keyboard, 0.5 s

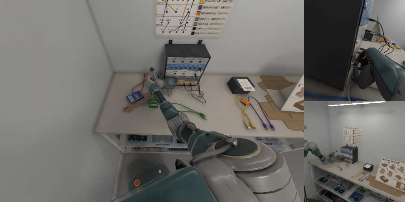R 147 610 590, 31 82 48, 94 -35 -2, 0, tips 14 41 105, 18 60 108, 7 44 64, -10 42 57, -22 41 52. Base. Camera 633, 0 82 58, 100 0 0

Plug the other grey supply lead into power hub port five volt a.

> r1 s1 z11 thumb -1 -21 8 index -4 17 8 middle 0 0 6 ring 0 -2 7 little 0 -1 3
